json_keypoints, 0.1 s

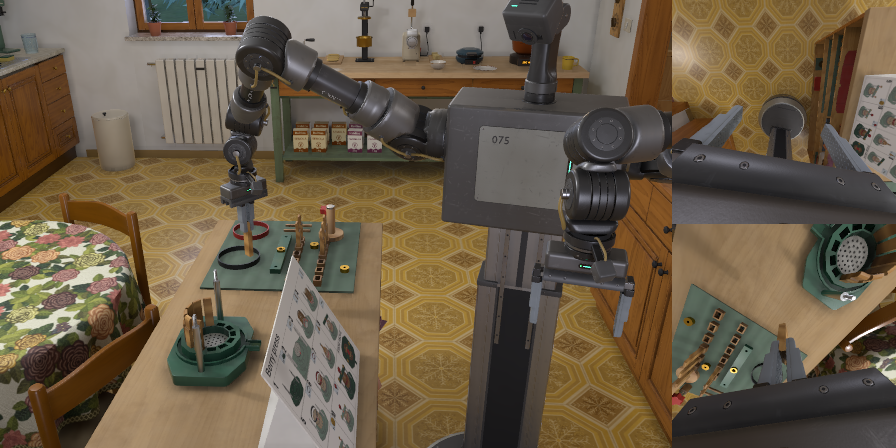R 129 -671 246, 0 0 -100, 89 -45 0, 8. L 538 107 380, 0 0 -100, 0 -100 0, 110. Base. Camera 1434 46 932, -85 -31 -42, -33 94 -2
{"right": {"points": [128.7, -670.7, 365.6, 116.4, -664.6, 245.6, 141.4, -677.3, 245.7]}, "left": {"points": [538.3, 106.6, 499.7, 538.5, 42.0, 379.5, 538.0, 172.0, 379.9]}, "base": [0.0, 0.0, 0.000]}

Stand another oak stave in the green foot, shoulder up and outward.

{"right": {"points": [180.7, -671.6, 381.7, 171.3, -668.5, 261.7, 190.2, -674.9, 261.7]}, "left": {"points": [538.6, 107.1, 499.5, 538.7, 42.3, 379.4, 538.2, 172.3, 379.7]}, "base": [0.0, 0.1, 0.000]}
